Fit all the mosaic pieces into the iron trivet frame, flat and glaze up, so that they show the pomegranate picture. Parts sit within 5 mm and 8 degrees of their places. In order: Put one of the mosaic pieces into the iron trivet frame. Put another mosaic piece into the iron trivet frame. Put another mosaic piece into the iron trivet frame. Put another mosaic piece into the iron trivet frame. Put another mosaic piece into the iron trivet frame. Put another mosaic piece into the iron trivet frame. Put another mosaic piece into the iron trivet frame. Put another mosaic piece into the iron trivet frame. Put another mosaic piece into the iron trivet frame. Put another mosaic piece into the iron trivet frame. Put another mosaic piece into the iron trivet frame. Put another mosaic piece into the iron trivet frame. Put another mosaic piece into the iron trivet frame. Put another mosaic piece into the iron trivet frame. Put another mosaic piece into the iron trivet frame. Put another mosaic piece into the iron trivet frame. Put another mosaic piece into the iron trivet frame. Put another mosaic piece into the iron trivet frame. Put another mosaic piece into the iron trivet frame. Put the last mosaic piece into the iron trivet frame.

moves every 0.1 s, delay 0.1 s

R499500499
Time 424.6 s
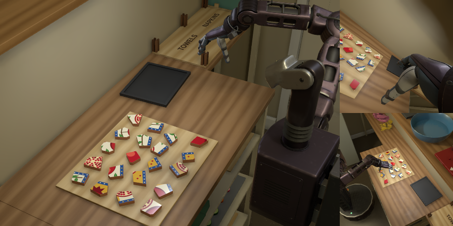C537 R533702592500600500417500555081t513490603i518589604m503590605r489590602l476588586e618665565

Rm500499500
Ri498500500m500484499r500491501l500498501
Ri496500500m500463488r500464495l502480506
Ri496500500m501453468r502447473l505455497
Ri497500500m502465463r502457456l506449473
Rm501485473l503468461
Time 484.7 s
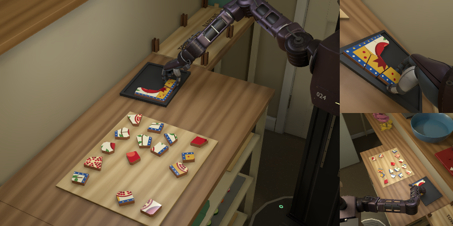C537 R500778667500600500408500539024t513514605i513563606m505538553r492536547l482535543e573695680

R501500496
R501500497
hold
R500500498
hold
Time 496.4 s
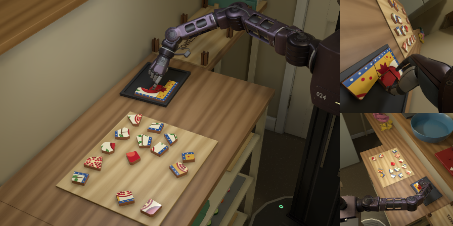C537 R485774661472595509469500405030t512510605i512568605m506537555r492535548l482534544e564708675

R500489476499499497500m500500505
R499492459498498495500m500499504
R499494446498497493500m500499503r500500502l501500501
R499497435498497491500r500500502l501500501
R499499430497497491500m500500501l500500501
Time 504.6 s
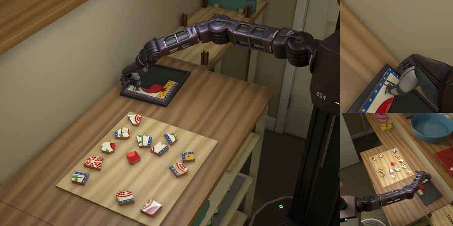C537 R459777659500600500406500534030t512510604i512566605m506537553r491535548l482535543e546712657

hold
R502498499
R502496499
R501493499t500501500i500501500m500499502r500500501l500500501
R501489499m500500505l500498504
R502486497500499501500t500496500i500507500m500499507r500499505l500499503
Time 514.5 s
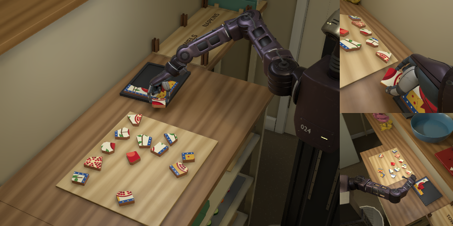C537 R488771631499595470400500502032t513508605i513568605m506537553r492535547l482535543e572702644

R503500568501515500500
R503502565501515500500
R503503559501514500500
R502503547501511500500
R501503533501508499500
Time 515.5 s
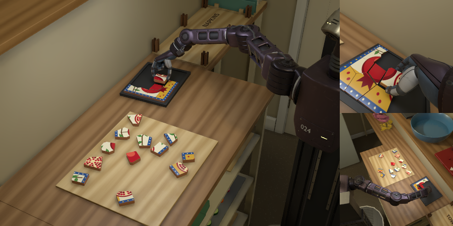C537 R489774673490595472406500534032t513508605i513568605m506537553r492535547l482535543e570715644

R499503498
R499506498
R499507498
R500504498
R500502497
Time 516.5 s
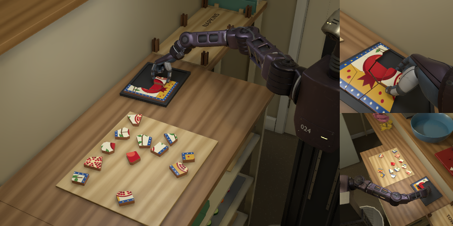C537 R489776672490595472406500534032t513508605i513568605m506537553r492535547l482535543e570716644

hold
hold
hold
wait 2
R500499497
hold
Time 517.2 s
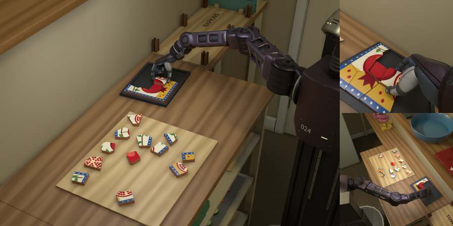C537 R489776672490595472406500534032t513508605i513568605m506537553r492535547l482535543e570716644

hold
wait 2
R501500499t501510499i500491499r500501500
Rt500503500i500497500
Rt500499500i500501500r500499500
Rt499496500i500503500r500499500
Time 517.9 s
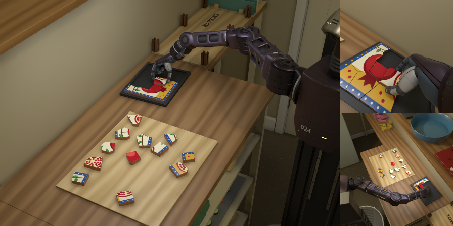C537 R489777672490595472406500534032t513508605i512568605m506537553r492536547l482535543e570716644

Rt499496500i500503500
hold
Rt500497500
hold
R500499499t500497500
R500496499
R500493498t499498500
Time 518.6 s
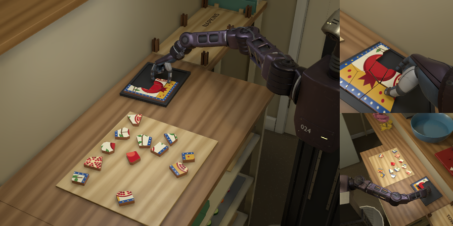C537 R489776672490595472406500534039t513504605i513572605m506537553r492535547l482535543e570716644

R500489498t499501500i500501500m500499503r500500503l500500502
R500486496501499500500t500502500m500499507r500499507l501498507
R499487489501494499500i500501500
R496489478502488499500i500501500m500500505l500499504
R492492464502479499500t500501500m500500504
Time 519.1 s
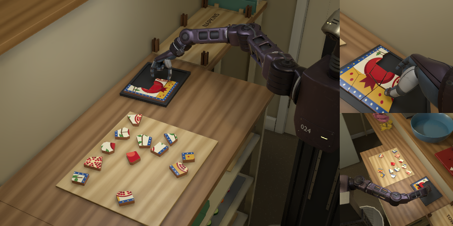C537 R489772671491596473405500531038t513504605i513573605m506536559r492534553l482533549e571713644

R489494452503472500500r500500501l500500501
R488497443504466500500
R487498438505463500500e483502495
R487499436505462501500e477501494
R487499435504462501500
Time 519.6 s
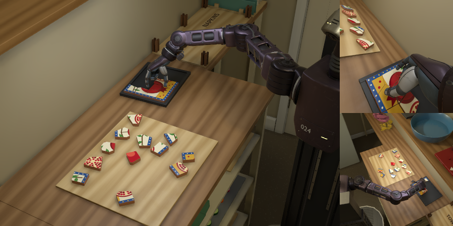C537 R484770649503597477401500485038t513505605i512573605m506536563r492534555l482533550e567713643

R487500436503462502500
R487499436503461502500
R488499436503462503500
R488499435504462503500
R488500435503462504500
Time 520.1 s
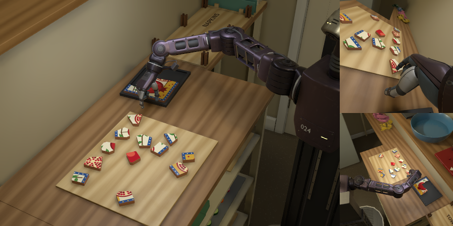C537 R478770619511599489429500429038t513505605i512573605m506536563r492534555l482533550e553714638

R488500435502461504500
R488499436501462504500
R488499437501462504500
R489501437500462504500
R489503438500462505500
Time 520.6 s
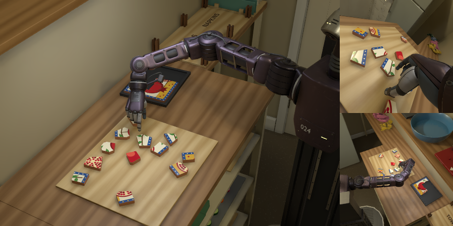C537 R472770589508600499486500401038t513505605i512573605m506536563r492534555l482533550e533711625

R490506441499464505500
R491507445499467504500
R493509456499474503500
R495508468499481502500
R498505483499489502500
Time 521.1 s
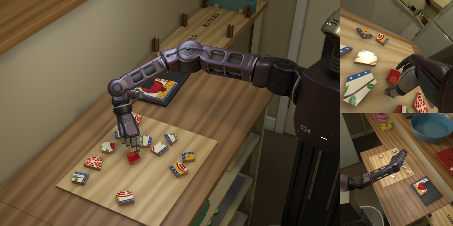C537 R467773562502600501541500409038t513505605i512573605m506536563r492534555l482533550e514708599

hold
hold
hold
hold
hold
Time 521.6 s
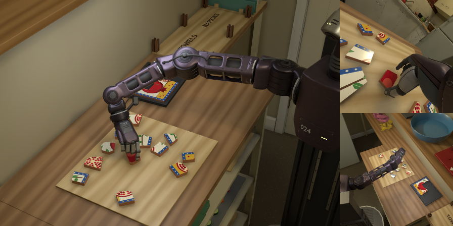C537 R466774558500600500550500413038t513505605i512573605m506536563r492534555l482533550e512709593

R503499501
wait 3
R501499500
hold
R501501500
R501505499
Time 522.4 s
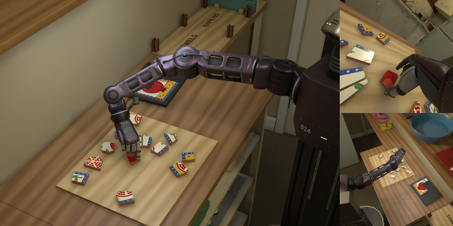C537 R467774558500600500550500413038t513505605i512573605m506536563r492534555l482533550e512709594

R501508499
R501510499
R501508499
R502505499
R502502499499500500500t500504500i500496500
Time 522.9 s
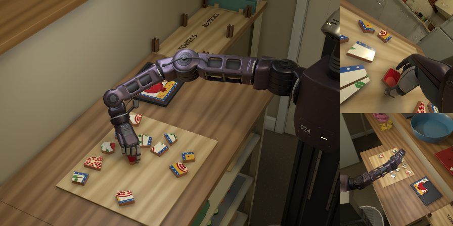C537 R467778558500600501550500413038t513505605i512573605m506536563r492534555l482533550e512711592

hold
Rt500504500i500495500
R501499500t500503500i500495500
Rt500503500i500495500
Rt500504500i500495500
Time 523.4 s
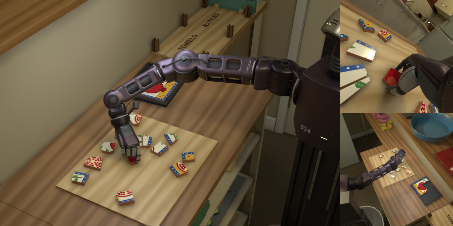C537 R467779558500600500550499413031t513509605i513568605m506536563r492534555l482533550e512712592

Rt500501500i500498500
Rt500506499i501494499m500500498r500500499l500500499
Rt500511499i501489499m500500497r500500497l500500498
Rt501512498i501489498l501500498
R501497499t501514498i501487498m500500497l501500498
R501494500m500500497r500500498l501500498
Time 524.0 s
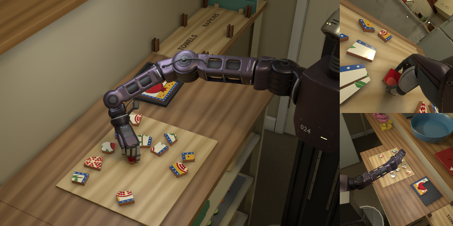C537 R467779558500600500550500413028t513510604i513565605m506536560r492534553l482533549e512712592

R502488500r499500498l500500498
R502483500m500500497r499500498l500500498
R502482502500503500500
R502487507500508500500m500500497r500501498l500500498
R503492515500516500500
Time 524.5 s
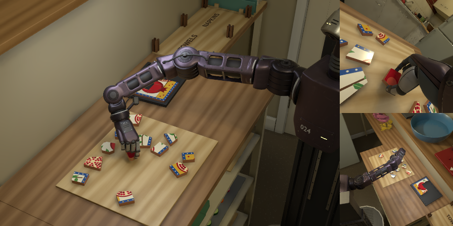C537 R467773559500600500548500412027t513511604i513565605m506536556r491534550l482533546e513709596

R503495523500524500500
R504497529500531500500m500501499r500501498l500501499
R505498533500535500500
R505498535500537500500
R504499536500538500500
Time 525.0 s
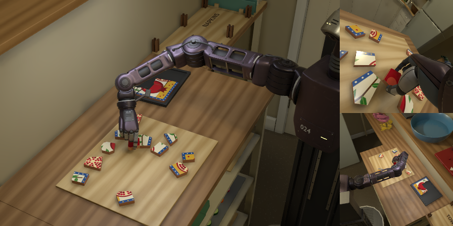C537 R468772571500600500505500400028t513511604i513565605m506537553r492535547l482534544e525709617

R504499535500539500500
R504500535500539500500m500501499r500501499l500501499e536510532
R504499535500539500500
R504499535500538500500
R504499535500538500500
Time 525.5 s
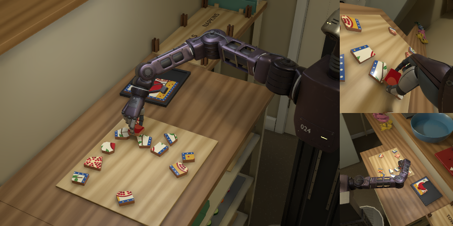C537 R469771589500600500444500417028t513511604i513565605m506538552r492536547l482535543e542712632

R504499535500538500500
R504500535500539500500
R503500535500539500500e517490509
R503500535500539500500e516494506
R503499535500539500500e512498507
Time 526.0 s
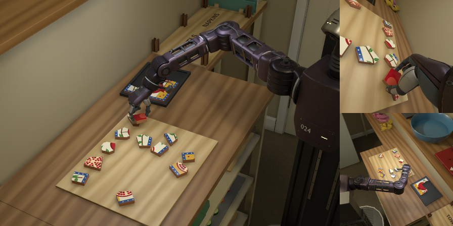C537 R471771606500600500406500467028t513511604i513565605m506538552r492536547l482535543e552708638

R503499534500539500500
R503499535500539500500
R503499534500539500500
R503500535500539500500e500507499
R503500535501539500500
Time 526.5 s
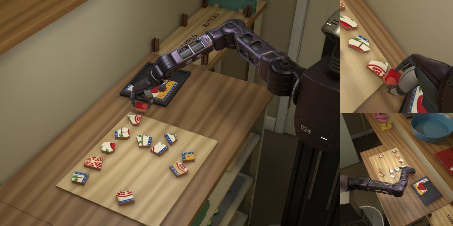C537 R472771622500600499403500524028t513511604i513565605m506538552r492536547l482535543e556708640

R503500535501539500500
R503499534500539500500
R503499534500539500500
R503499534500538499500e481497491
R504499535501538499500
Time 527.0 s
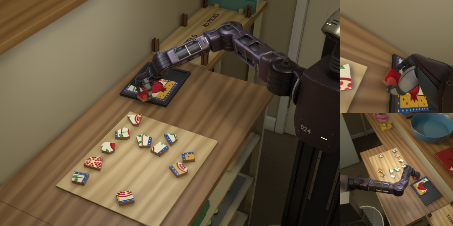C537 R473771639500600499437500577028t513511604i513565605m506538552r492536547l482535543e552709638

R504500535501538500500
R504501535501539500500
R503501534500538500500
R503502532500536500500
R503503527501530500500
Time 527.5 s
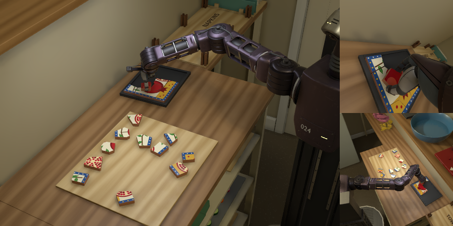C537 R475772657500600499496501600028t513511604i513565605m506538552r492536547l482535543e542709632

R502503520501523500500
R502502513501515500500
Re485498486
Re492497492
Re495497495
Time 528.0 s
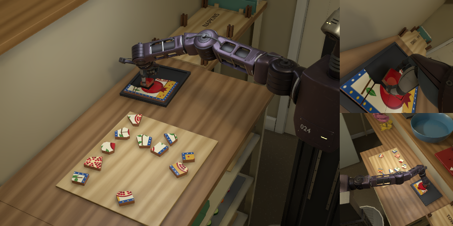C537 R475774666500600500530500595028t513511604i513565605m506538552r492536547l482535543e532710624

Re495497495
Re495497495
Re495497495
R501498498
R501498498500501500500
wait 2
R501502497500499500500
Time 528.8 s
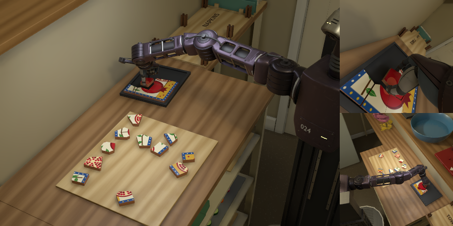C537 R475774666500600500531500595028t513511604i513565605m506538552r492536547l482535543e531710623

R500506497
R500507498
R501504498
R504501497
R505500496
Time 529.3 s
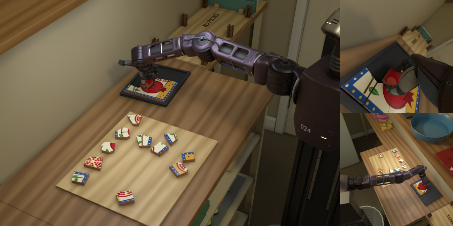C537 R475776666500600500530500595028t513511604i513565605m506538552r492536547l482535543e530711622

R505499496
R503499496
R502499496
hold
hold
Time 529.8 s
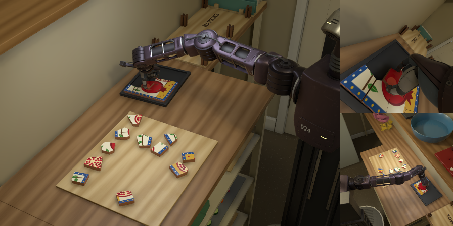C537 R476776664500600500530500595028t513511604i513565605m506538552r492536547l482535543e532710624

hold
R502499499
R501499500501499500500t501510499i501490498
Rt500503500i500497500
Rt500499500i500501500
Rt500497500i500503500
Rt500496500i500503500
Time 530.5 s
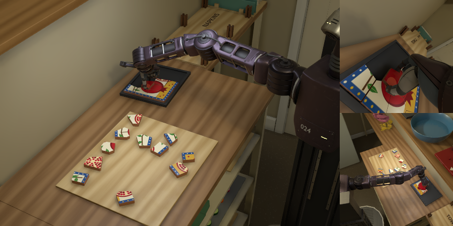C537 R476777665500600500529500596031t513509604i512567605m506538552r492536547l482535543e532710624

hold
Rt500499500i500503500m500499504r500499503l500500502
Rt500501500i500502500m500499505l500499503
Rm500500505r500498506l501498505
R502496499m500500505r500499503l500499503
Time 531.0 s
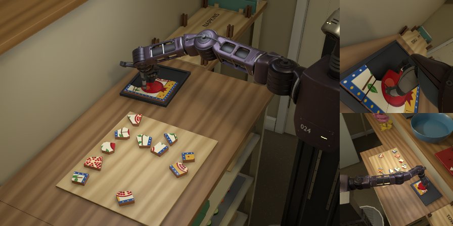C537 R476777665500600500529500596034t513507604i512571605m506537557r492535550l482534546e532710624

R502493499m500500504l500500503
R501488498m500499504r500500502
R501486497500499499500t499495500i500505500
R499487491500495499500l501500501e505493505
R497490484500489500500t500496500i500504500r500500502l501499501
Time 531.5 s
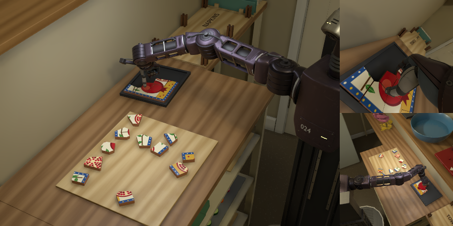C537 R476772664501600500528499596037t513506604i512573605m506537562r492534554l481533549e533710625

R494492474500481500500t500498500
R492494465499474500500
R490496458500469500500
R488498454500467500500
R488500453500466500500
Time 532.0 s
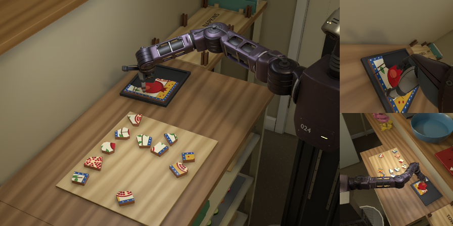C537 R472769648501600501485499599041t512502604i512576605m506536562r492534555l482533550e541706631

R487500452499465500500
R488500453499465500500
R488499453499464500500
R488499453499465500500
R488500453499465500500
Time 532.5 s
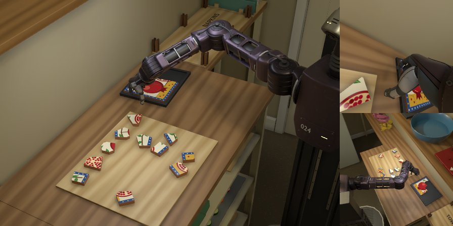C537 R466770628501600501437500578041t512502604i512576605m506536562r492534555l482533550e542705632

R488500453499465500500
R488500453500465500500
R488501453500465500500
R488503454500466500500
R489505455499467500500
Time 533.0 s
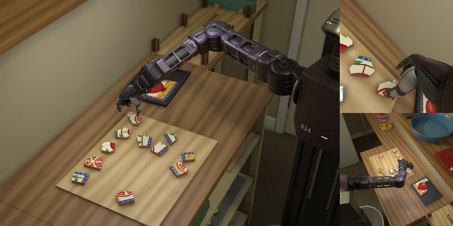C537 R460770605501600501405501530041t512502604i512576605m506536562r492534555l482533550e539705630

R490507459499469500500
R492508468499476500500
R494508477500482501500
R497505487500491501500
R500502494500496500500
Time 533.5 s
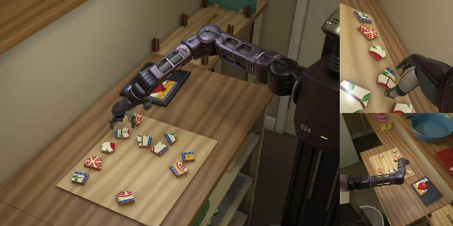C537 R456774590500600500401500489041t512502604i512576605m506536562r492534555l482533550e534706626

hold
hold
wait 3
R500500500
hold
hold
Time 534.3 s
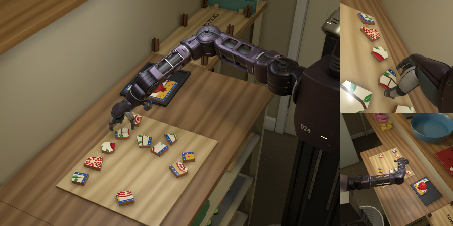C537 R456774589500600500401501487041t512502604i512576605m506536562r492534555l482533550e533706625

hold
R501504499
R501509499500500501500
R501511499
R500510499
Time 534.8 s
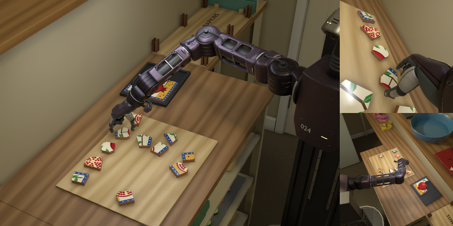C537 R456777589500600500401500488041t512502604i512576605m506536562r492534555l482533550e532707624

R500506499
R501504499t500505500i500496500
hold
Rt500505500i500496500
Rt500504500i500495500
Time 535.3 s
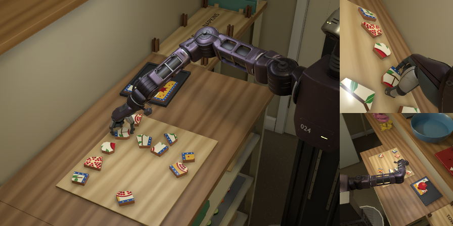C537 R455779589500600500401500487034t512507604i512572605m506536562r492534555l482533550e532707624

Rt500503500
Rt500499500i500501500
Rt501503500i501496500
Rt501509500i501491500m500500498r500500498l500501498
Rt501512499i501487499m500500497l501500498
R501496499t500512499r500500497l501500498
R501491499t500513499i501487499m500500497l500500498
R500485499m500500497r500500498l500500498
R501482501r500500498l500500498
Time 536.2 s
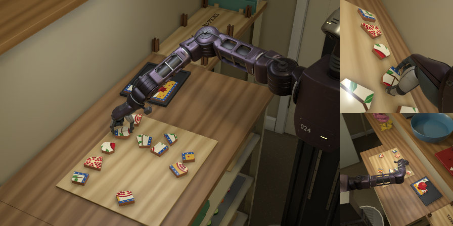C537 R455776589500600500401500488031t512509605i513569606m506537558r492534552l482533547e532707625

R502484508500502500500m500500497r500500498
R503489520500504500500r500500498l500501498
R505495535500507500500
R506497547500508500500t501513499m500500498r500501498
R508498556500510500500
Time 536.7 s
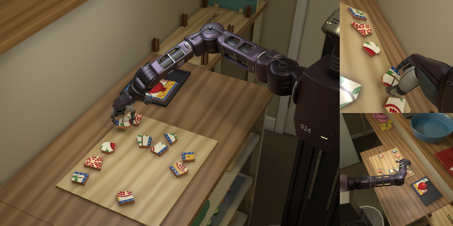C537 R457772601500600500400500495031t512509605i513569606m506537555r492534549l482534544e538704629

R508499561500511500500
R508499564500512500500m500501499r499501499l500501499e518498512
R508499564500512500500
R508499563500513500500
R508500563501513500500
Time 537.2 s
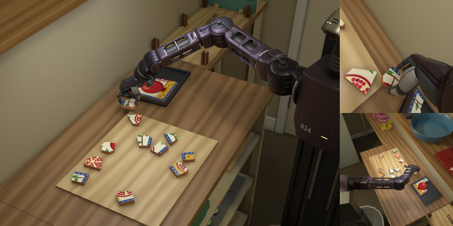C537 R460772632500600499401500515032t512509605i513569606m506538553r491535548l482535543e546703635

R508500562501512500500
R508501562500511500500
R507502560500511500500
R506502553501510500500
R505502542501509500500
